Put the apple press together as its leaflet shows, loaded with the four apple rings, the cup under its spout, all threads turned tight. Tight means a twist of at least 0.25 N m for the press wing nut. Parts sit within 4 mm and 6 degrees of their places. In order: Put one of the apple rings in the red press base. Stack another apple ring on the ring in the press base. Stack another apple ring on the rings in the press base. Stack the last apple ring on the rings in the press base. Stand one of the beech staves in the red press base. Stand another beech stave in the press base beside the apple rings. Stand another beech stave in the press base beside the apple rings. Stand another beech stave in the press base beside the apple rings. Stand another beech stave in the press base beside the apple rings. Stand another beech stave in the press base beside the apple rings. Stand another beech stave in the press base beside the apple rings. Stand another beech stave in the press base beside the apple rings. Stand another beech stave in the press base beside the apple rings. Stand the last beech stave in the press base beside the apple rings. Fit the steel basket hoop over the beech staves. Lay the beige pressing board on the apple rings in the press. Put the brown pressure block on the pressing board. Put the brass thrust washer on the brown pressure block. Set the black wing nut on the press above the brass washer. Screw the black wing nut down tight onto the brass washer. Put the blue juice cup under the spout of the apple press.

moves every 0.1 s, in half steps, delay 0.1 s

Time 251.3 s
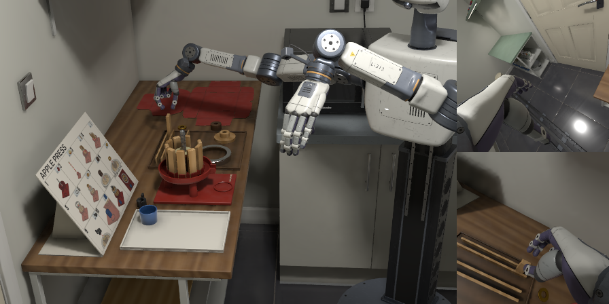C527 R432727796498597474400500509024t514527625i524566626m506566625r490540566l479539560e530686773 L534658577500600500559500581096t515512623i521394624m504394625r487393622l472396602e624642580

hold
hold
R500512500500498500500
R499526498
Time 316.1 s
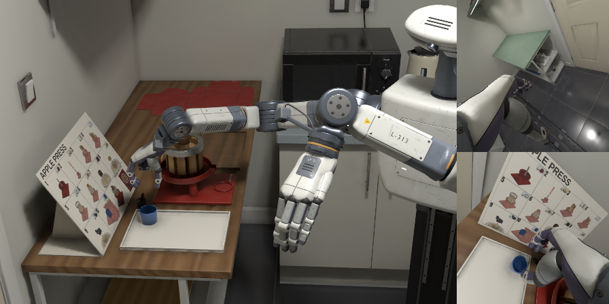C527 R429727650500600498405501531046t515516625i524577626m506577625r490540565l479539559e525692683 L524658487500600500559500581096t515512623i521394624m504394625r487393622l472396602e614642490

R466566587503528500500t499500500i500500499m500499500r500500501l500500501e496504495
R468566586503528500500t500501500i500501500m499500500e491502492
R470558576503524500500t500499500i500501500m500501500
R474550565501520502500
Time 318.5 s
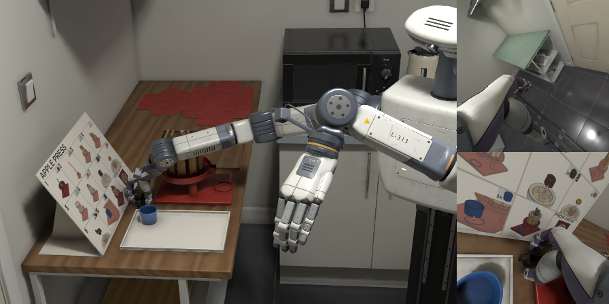C527 R419758676500600500418500557033t515523625i524571625m506571625r490540566l478539560e521696678 L524658487500600500559500581096t515512623i521394624m504394625r487393622l472396602e614642490

Rt500505500i500495500m500495500
Rt500505500i500495500m500495500
Rt500501500i500499500m500499500
Rt501514496i499494498m500494497r500500498l500500499
Rt502527490i498488496m499487494r500500497l501500497
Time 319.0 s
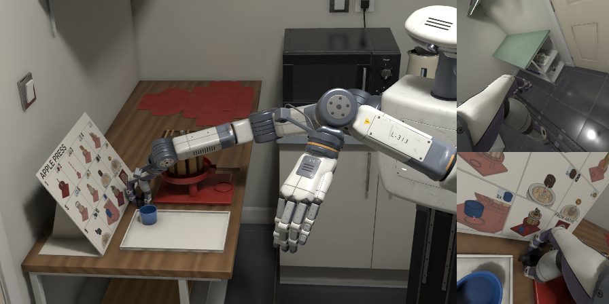C527 R419758676500600500418500557027t515525625i524567625m507567626r490540566l478539560e521696678 L524658487500600500559500581096t515512623i521394624m504394625r487393622l472396602e614642490

Rt504537484i498482494m499483492
Rt504535485r500500497l501501497
Rt502527490i498485495m500485494r500500497l501500497
Rt502524492i497488496m500486495
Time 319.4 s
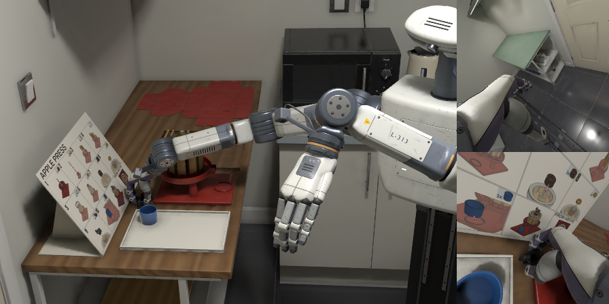C527 R419758676500600500418500557023t516528624i525565625m506567625r490540562l479540556e521696678 L524658487500600500559500581096t515512623i521394624m504394625r487393622l472396602e614642490

Rr500500497l500500498
Rl500500498
hold
Rm499487495r500501497l500501498
hold
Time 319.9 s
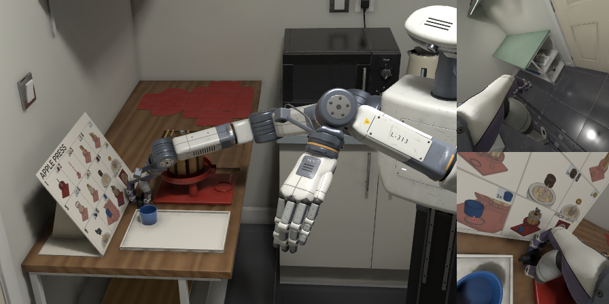C527 R419758676500600500418500557024t515527624i523566625m507567625r490540559l479540553e521696678 L524658487500600500559500581096t515512623i521394624m504394625r487393622l472396602e614642490

R500498500
hold
Rr500501499l500501499
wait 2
R500484500r499502499
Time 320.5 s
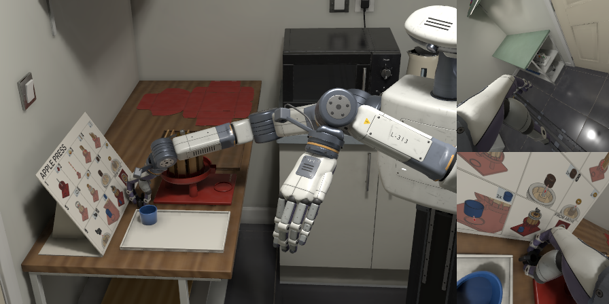C527 R419758676500600500418500557024t515527624i523566625m506567625r490542556l478542551e521696678 L524658487500600500559500581096t515512623i521394624m504394625r487393622l472396602e614642490

R500470500e499484508
R500464500
R500470500
R502482499t502528490i498486496m500485494
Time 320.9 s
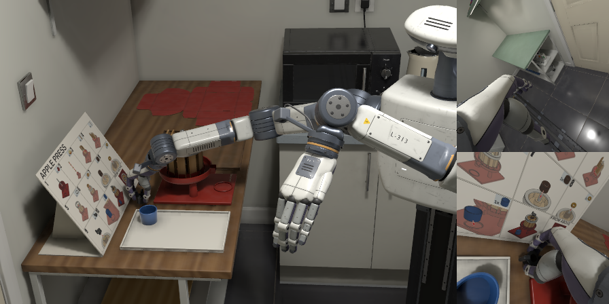C527 R419753676500600500418500557024t515527624i523566625m506567625r490543556l478542551e521694679 L524658487500600500559500581096t515512623i521394624m504394625r487393622l472396602e614642490

R500492500t502532487i498484495m500483493
Rt503535485i498482494m499482492
hold
hold
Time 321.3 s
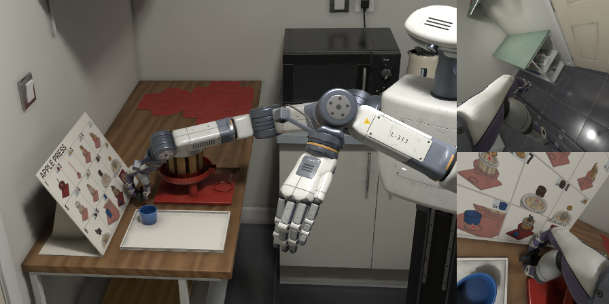C527 R419752677500600500418500557023t515528624i524565625m506567625r490543556l478542551e521693680 L524658487500600500559500581096t515512623i521394624m504394625r487393622l472396602e614642490

R502494499 L500496500
R500482500e500480500 L500482500e500482500
R500464500e499462498 L500464500e500464500
R500448500e497446500 L503448500e502448499
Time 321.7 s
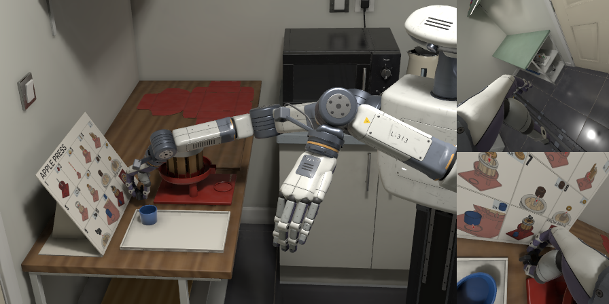C527 R419750677500600500418500557023t515528624i524565625m505567625r490543556l478542551e521690680 L524656487500600500559500581096t515512623i521394624m504394625r487393622l472396602e614639490

R502442499e500448500 L503446500e500448500
R502444499e500450500 L502446499e498448501
R500454500e499450498 L499454498e500452500
R500472500e499464498 L500472500e502468499
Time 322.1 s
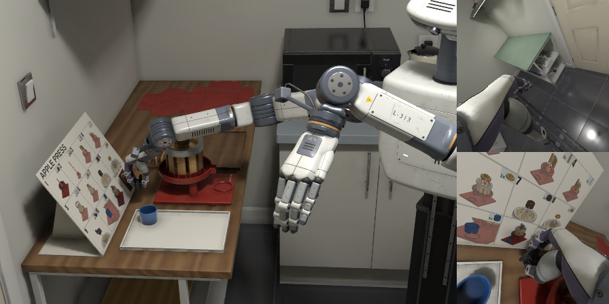C527 R419739676500600500418500557023t515528624i524565625m505567625r490543556l478542551e521680680 L525645487500600500559500581096t515512623i521394624m504394625r487393622l472396602e614629490

L500490500
hold
hold
hold
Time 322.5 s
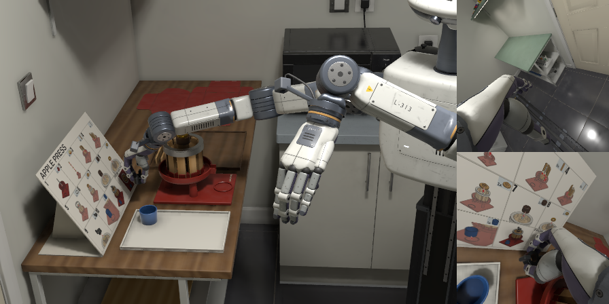C527 R419737676500600500418500557023t515528624i524565625m505567625r490543556l478542551e521678680 L524643487500600500559500581096t515512623i521394624m504394625r487393622l472396602e614627490

hold
R501476502
R504454502500496500500
R513430507500488500500
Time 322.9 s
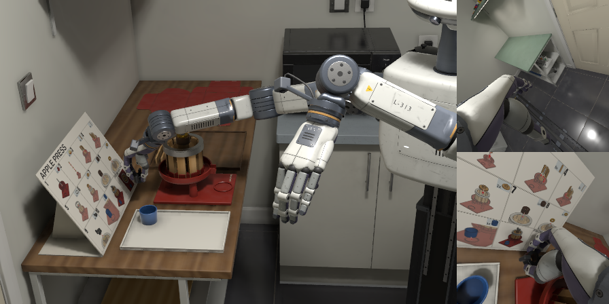C527 R419732677500600500417500556023t515528624i524565625m505567625r490543556l478542551e522677681 L524643487500600500559500581096t515512623i521394624m504394625r487393622l472396602e614627490

R523420513500478500500
R532424518501468502500
R537436522503462500500
R540452525503460500500
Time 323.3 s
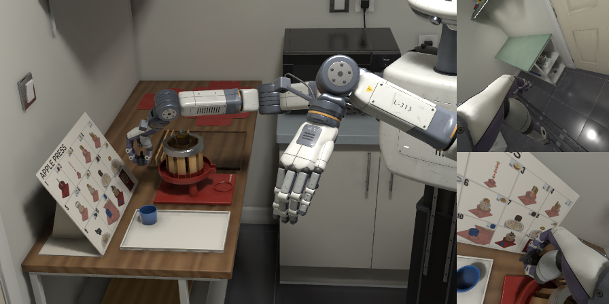C527 R425719680499600501408499540023t515528624i524565625m505567625r490543556l478542551e529678686 L524643487500600500559500581096t515512623i521394624m504394625r487393622l472396602e614627490

R540460525500458500500
R540466525500458500500
R538468523501460502500e536520510
R538468523501460502500e532518508
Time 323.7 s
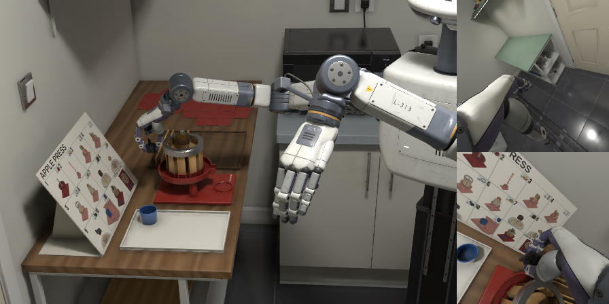C527 R432711684498600501401498513023t515528624i524565625m505567625r490543556l478542551e538680690 L524643487500600500559500581096t515512623i521394624m504394625r487393622l472396602e614627490

R540468522501460502500e530512510
R538468523503460500500e522510506
R538468523503460500500e514516499
R538470523500458500500
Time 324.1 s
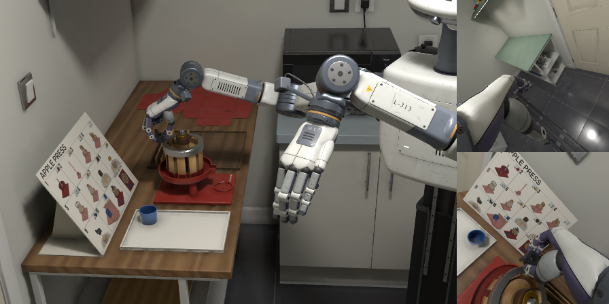C527 R440705689497600502401497486023t515528624i524565625m505567625r490543556l478542551e542683691 L524643487500600500559500581096t515512623i521394624m504394625r487393622l472396602e614627490

R540468522500458500500
R540468522501460502500
R538468523503460500500
R538470523503460500500e497492502
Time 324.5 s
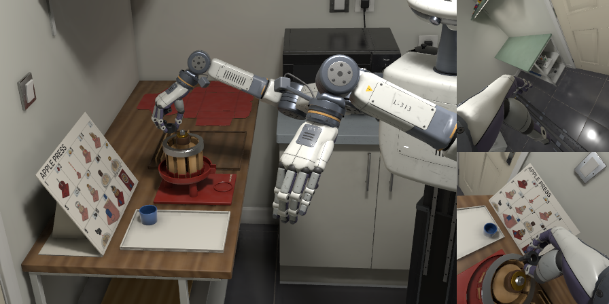C527 R448699693495600502409497459023t515528624i524565625m505567625r490543556l478542551e545683693 L524643487500600500559500581096t515512623i521394624m504394625r487393622l472396602e614627490

R534474522502462499500e491500495
R531488517500468500500e494504495
R523504513500476500500e499502498
R515518509500484500500
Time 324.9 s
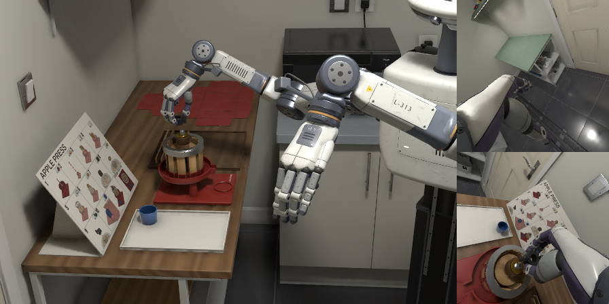C527 R453696697494600502420497440023t515528624i524565625m505567625r490543556l478542551e544683692 L524643487500600500559500581096t515512623i521394624m504394625r487393622l472396602e614627490

R509524505
R504518502
hold
hold
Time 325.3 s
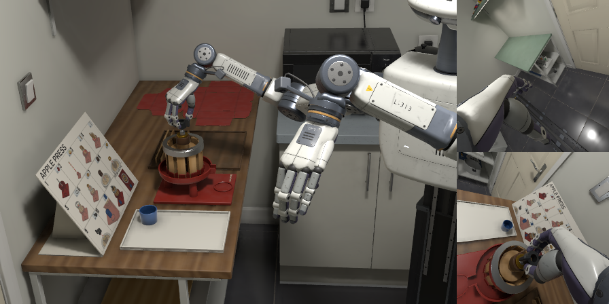C527 R455700698495600501422497437023t515528624i524565625m505567625r490543556l478542551e545684692 L524643487500600500559500581096t515512623i521394624m504394625r487393622l472396602e614627490

hold
R499504498498500494500t504533486i497482493m500481491
R500508497497500490500
R500512497497500490500
R500510500
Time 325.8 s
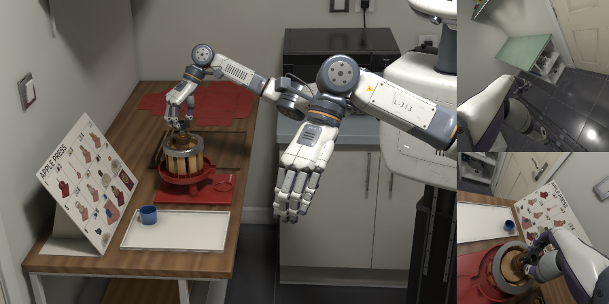C527 R455701697500600500422500437023t515528624i524564625m505566625r490543556l478542551e543683692 L524643487500600500559500581096t515512623i521394624m504394625r487393622l472396602e614627490

R500508500
R500508500
hold
hold
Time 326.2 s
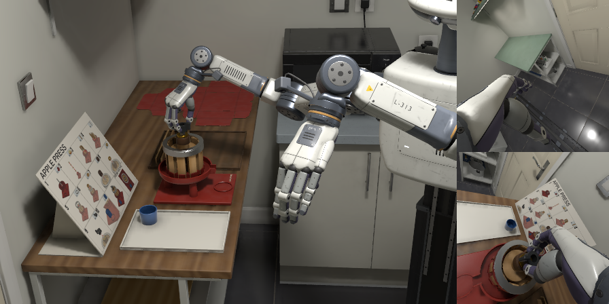C527 R455703697500600500422500437023t515528624i524564625m505566625r490543556l478542551e543683692 L525643487500600500559500581096t515512623i521394624m504394625r487393622l472396602e614627490

hold
R500502500500518500500
R500502500500542500500
R499504498500570500500
R499504498500590500500
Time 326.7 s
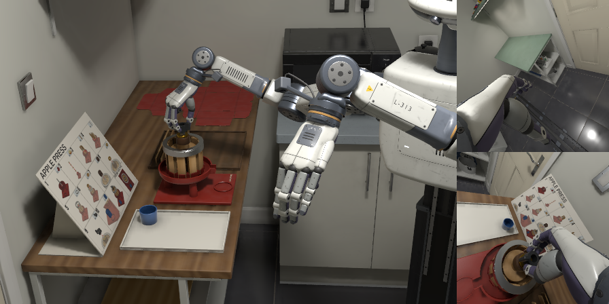C527 R455703697500600500412500452023t515528624i524564625m505566624r490543556l478542551e547686692 L525643487500600500559500581096t515512623i521394624m504394625r487393622l472396602e614627490

R499504498500602500500
R497504500500604500500
R497502500500604500500
R498502501500606500500
